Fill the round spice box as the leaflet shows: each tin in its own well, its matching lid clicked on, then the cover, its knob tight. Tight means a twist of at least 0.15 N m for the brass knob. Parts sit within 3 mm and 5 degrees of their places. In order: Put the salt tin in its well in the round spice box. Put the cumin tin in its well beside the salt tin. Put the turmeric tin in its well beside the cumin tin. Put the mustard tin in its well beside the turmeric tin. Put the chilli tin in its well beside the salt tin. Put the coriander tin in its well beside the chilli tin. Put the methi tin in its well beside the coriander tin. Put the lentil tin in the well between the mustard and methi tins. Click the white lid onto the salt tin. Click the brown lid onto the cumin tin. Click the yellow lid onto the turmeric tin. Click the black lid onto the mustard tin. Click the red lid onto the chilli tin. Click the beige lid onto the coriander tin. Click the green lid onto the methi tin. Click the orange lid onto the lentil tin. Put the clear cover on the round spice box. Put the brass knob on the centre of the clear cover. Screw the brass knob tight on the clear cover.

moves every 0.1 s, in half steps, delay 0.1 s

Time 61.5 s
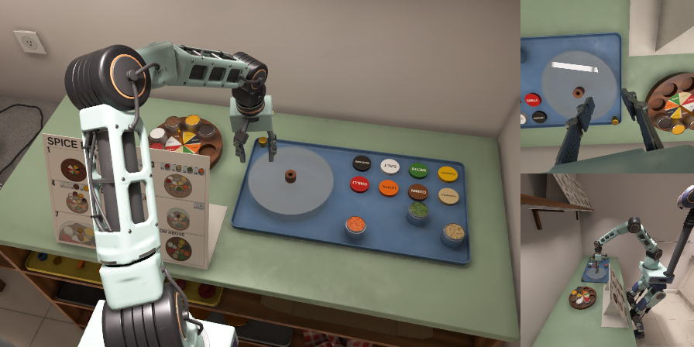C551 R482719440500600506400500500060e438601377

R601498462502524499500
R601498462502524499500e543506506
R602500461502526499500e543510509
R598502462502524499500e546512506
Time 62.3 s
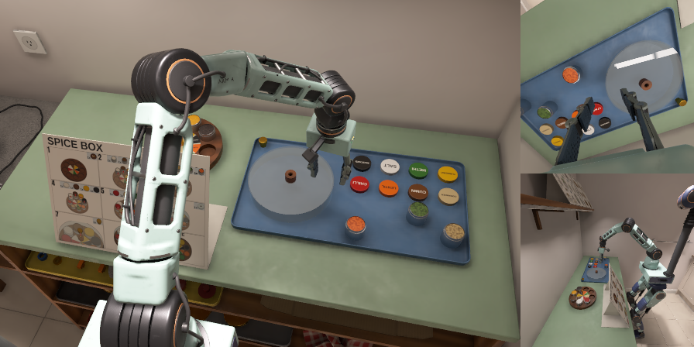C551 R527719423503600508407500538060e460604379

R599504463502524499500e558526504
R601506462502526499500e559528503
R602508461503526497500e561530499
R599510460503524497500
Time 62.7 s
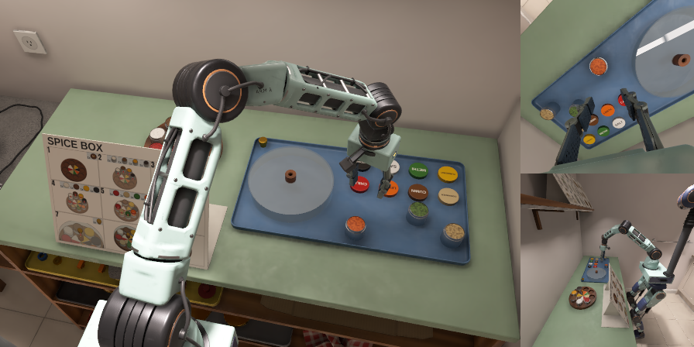C551 R552720414505600508418500557060e473610380

R598510462502524496500
R598512462500526497500
R599514463503526497500
R602518461503524497500
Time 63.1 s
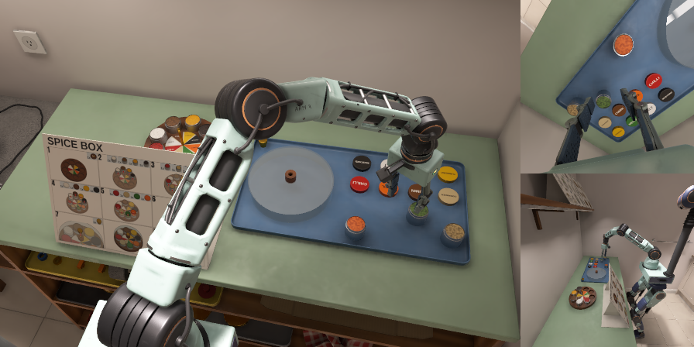C551 R571722406508599508428500570060e487619379

R599522460502524496500e569558483
R595530464502524496500e566566480
R584536470503524497500e564568474
R561540476503518497500
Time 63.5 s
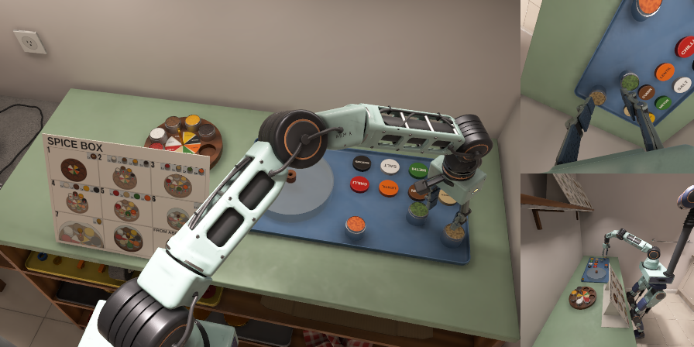C551 R595728397511599507445500583060e503632374

R532538489502510496500
R512522498500506497500
R503506500
hold
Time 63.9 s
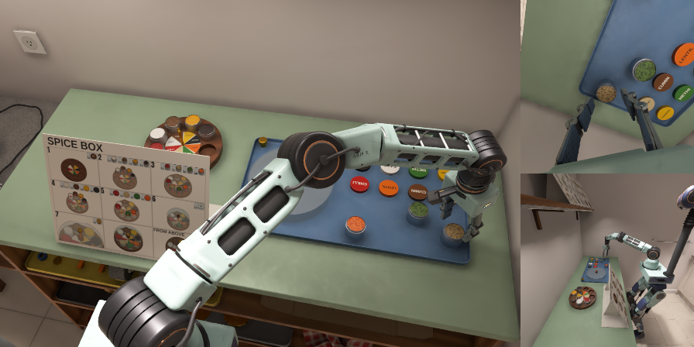C551 R602734395512599507452500587061e511641371

hold
hold
hold
R503518500
R504536502
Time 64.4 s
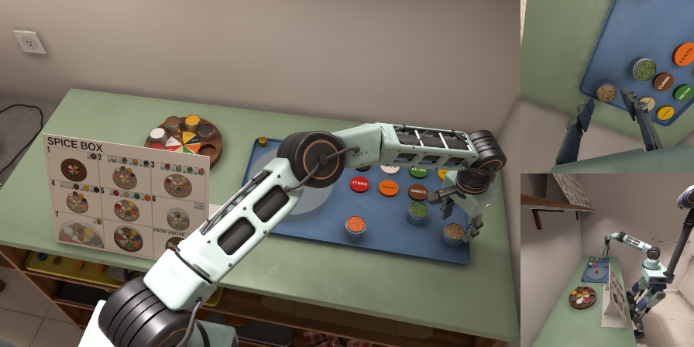C551 R602734394512599507452500587060e511641371

R503544500
R501536502
R500520500
hold
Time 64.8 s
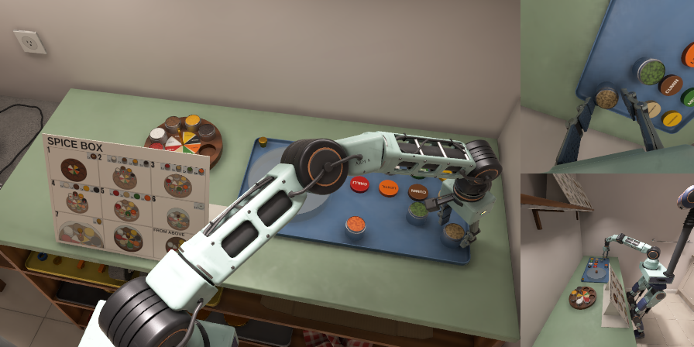C551 R602741395512599506451500587061e512646371

hold
R500498500500500500460
R500500500500500500460
R500500500500500500460
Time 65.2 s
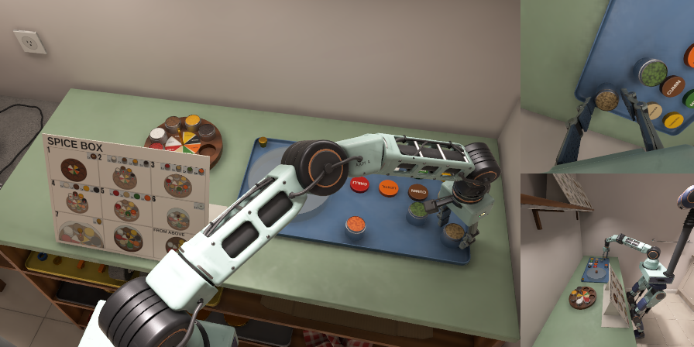C551 R602743395512599507451500587057e512646371

R500500500500500500460
R500500500500500500490
R500500500500500500490
R500500500500500500490
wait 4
R500480500
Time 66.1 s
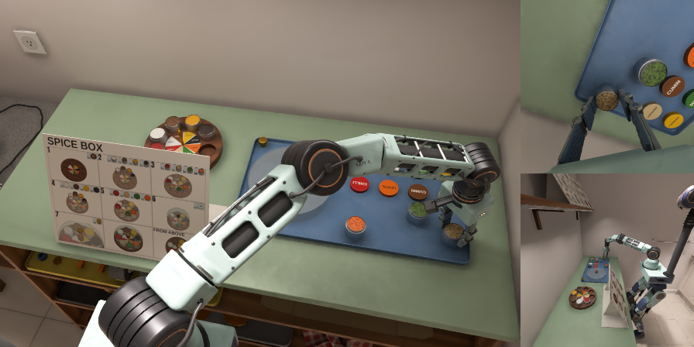C551 R602743395512599507452500587048e512646371

R497458500
R479434506500504500500
R459426516500510500500
R433434526500516500500e428434538
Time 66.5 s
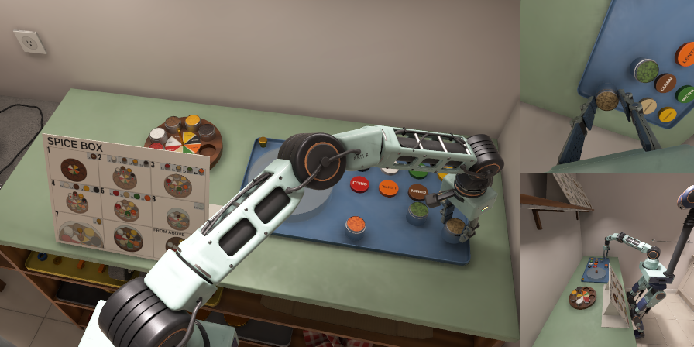C551 R601735395512599507453500588048e510640371

R413454530498518501500
R403470533498518501500
R400476535498518501500
R400480535498518501500
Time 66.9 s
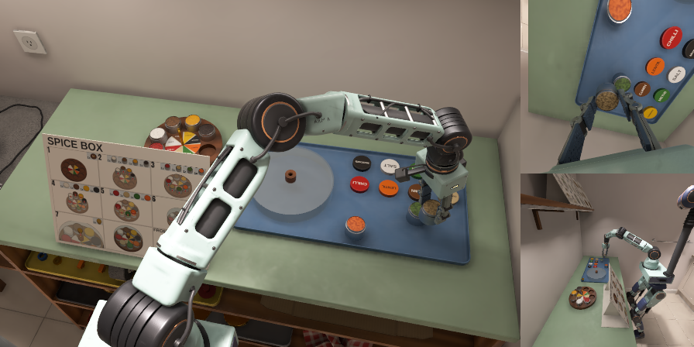C551 R583724401514599506464500593048e492626380

R400484535498516501500e411468526
R401486537498516501500e412476522
R398488537498518501500e413478517
R400490535500518500500e416480511
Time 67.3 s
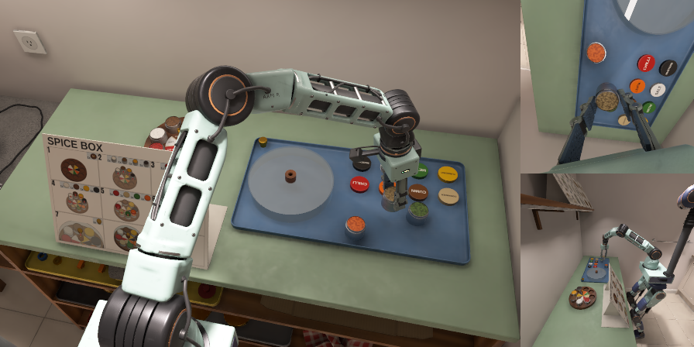C551 R564721408514599504475500597048e473617385

R398492537501518502500e417484509
R398494537500518503500
R400496535498516501500
R398496537500516500500
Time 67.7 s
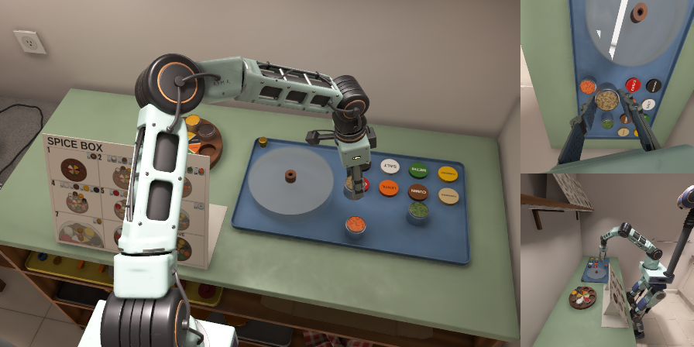C551 R542718416515599502488500599048e454614387

R398496537500516500500
R400498535498518501500e422506496
R398500537500518503500e422510496
R398500537501516502500e427510493
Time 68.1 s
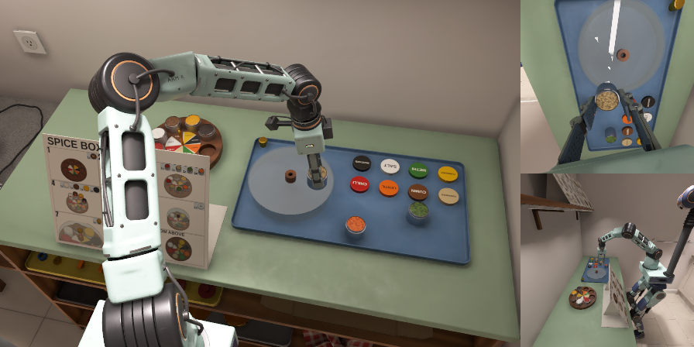C551 R520718423515599500501500600048e436613386

R398500537500516500500
R398502537500518500500
R398502537501518502500
R400502535501516502500
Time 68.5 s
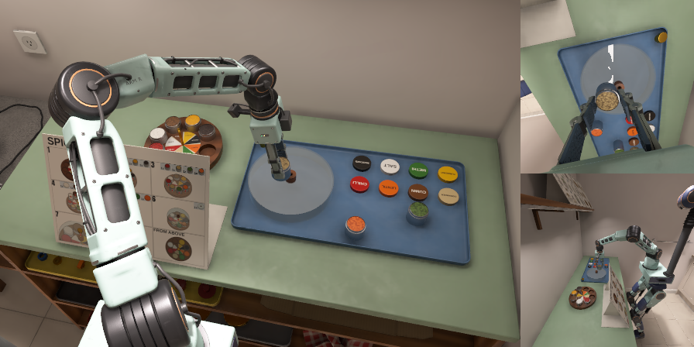C551 R497718431515599498514500599048e420615384

R400502535501516502500e444522489
R400504535500518500500
R397506535500518500500
R398508534501516502500
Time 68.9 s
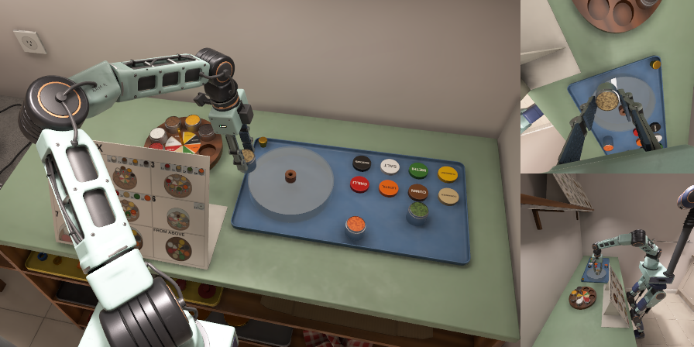C551 R475718439514599496527500596048e408620381

R400508535501516502500
R400508535500516503500e465532495
R398510537500518503500
R400512535501518502500
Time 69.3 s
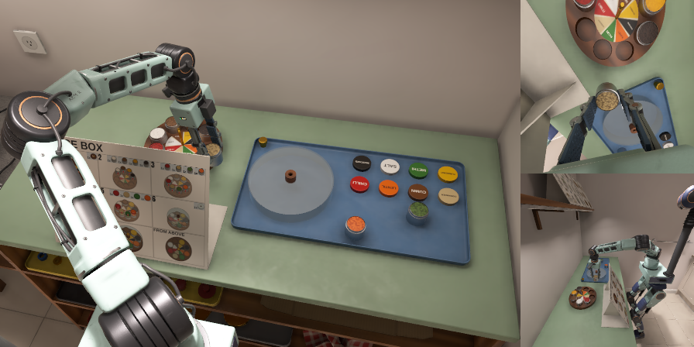C551 R450720448513599494541500591048e399626379

R401514534501516502500
R403518533501516502500
R410522532501516502500e485544507
R434528523501512502500e488542507
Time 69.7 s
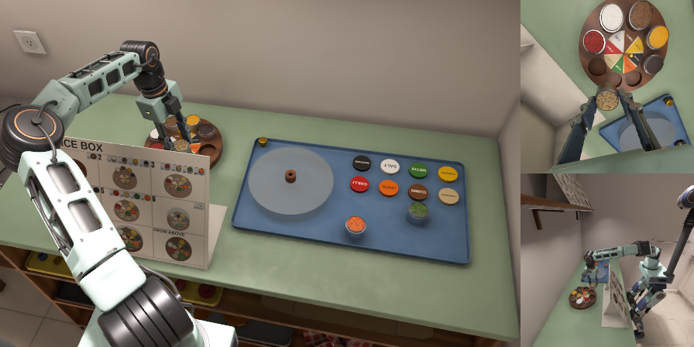C551 R428723455512599492553500585048e394633379

R462528513501508502500e495528507
R485518507e500512503
hold
R502500499
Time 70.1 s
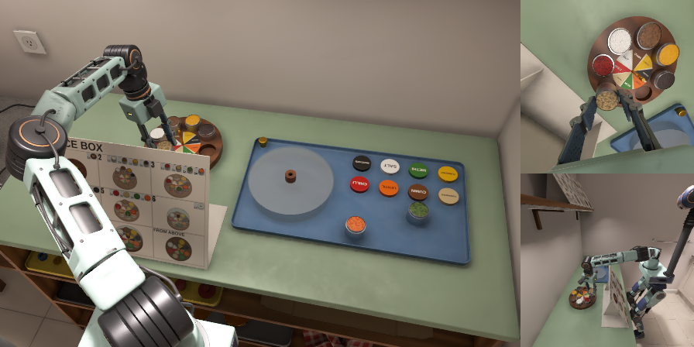C551 R418728459512599491559500581048e393640381

hold
R500502500
R503518500
R504538499
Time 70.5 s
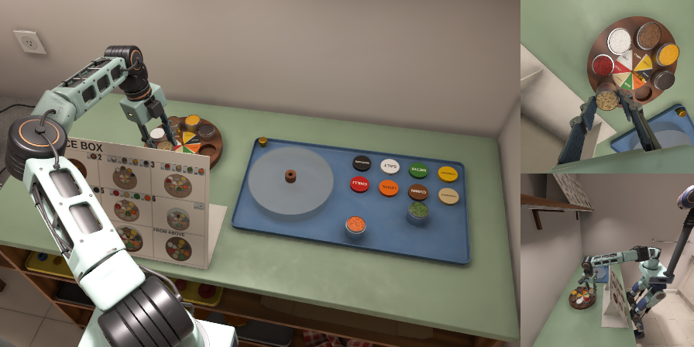C551 R418729459511599492558500581048e393640380

R504546499
R502542499
R500536500
R500528500
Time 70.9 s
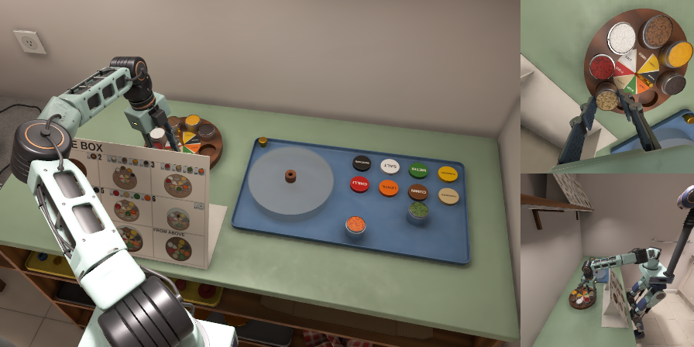C551 R419737458511599491559500581048e393644382

R500516500
hold
hold
R500502500502500499512
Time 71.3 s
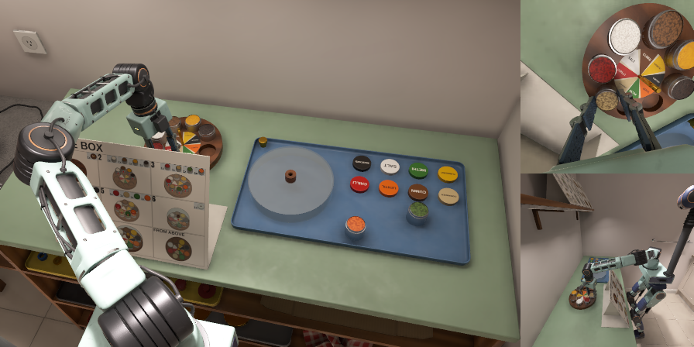C551 R419741458511599492559500581048e393646382

hold
hold
R501502502
hold
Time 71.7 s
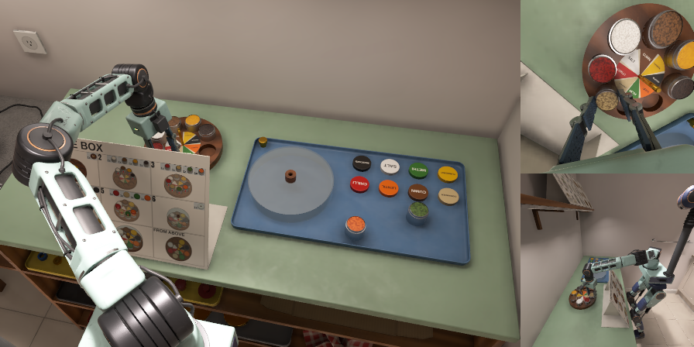C551 R419741458512599492559500581049e393646382

hold
R500488500
R500468500
R510446497500496500500
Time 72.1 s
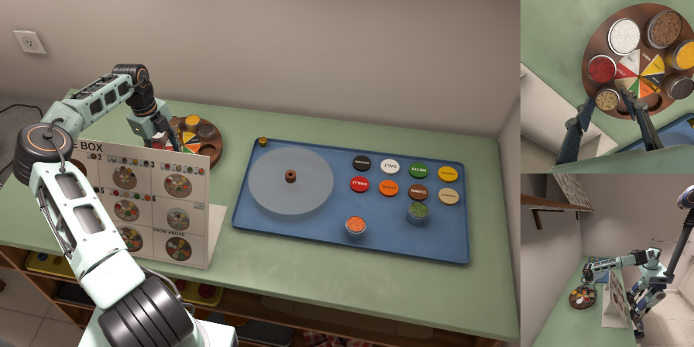C551 R419741459512599492559500581061e393645382

R526428491500492500500
R551432484498488501500e508454491
R580450478500486503500
R597470473500484503500
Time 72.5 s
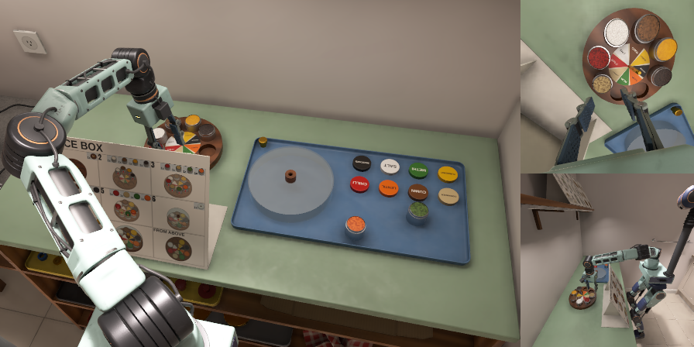C551 R425727457512599493554500584060e393636380

R605478471501482502500
R602484471500482500500e531468506
R602488471500482500500e533474509
R605490471500482500500e541474513
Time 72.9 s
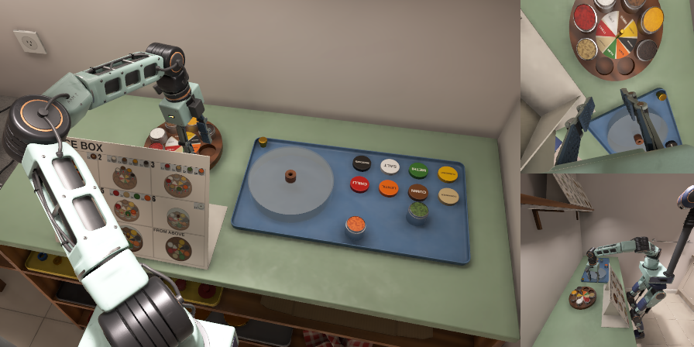C551 R447722451510599496542500591060e400627380

R605492471498482501500e548476515
R604494469498482501500e552478517
R605496471501482502500e557480516
R602496471501482502500e560484516
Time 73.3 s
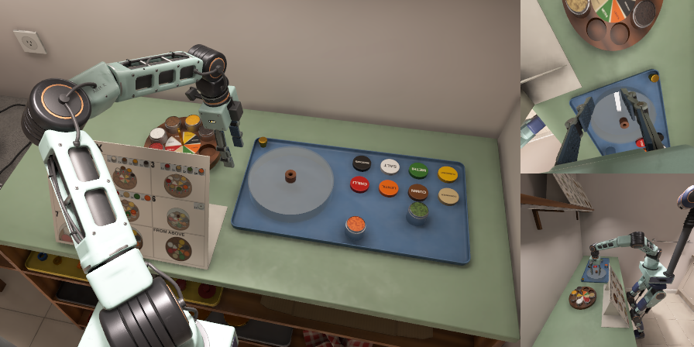C551 R470720444509600497529500596060e410621383

R607496470498482501500e565486517
R604498469498482501500e568488517
R602500471500482500500e569492516
R602502471501482502500e573496513
